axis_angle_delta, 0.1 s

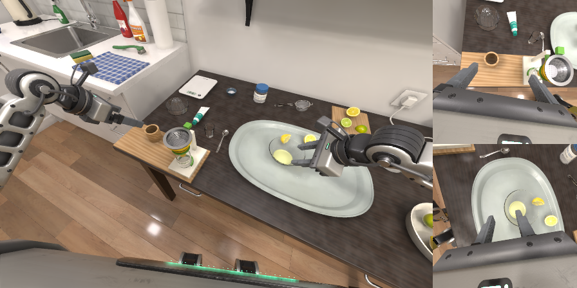R 405 -216 172, 44 33 -83, 87 -40 30, 45. L 461 334 225, 52 -30 -80, -50 -87 0, 110. Base. Head 6 52. Camera 115 8 566, 61 7 -79, 11 -99 0

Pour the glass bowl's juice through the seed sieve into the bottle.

right position: 0.5 -0.4 -3.8; rotation: -0.71 -0.66 0.23 6.4
left position: -0.4 3.6 0.0; rotation: -0.05 -0.11 -0.99 1.2; gripper: 11.0
base: 0.0 0.0 0.0
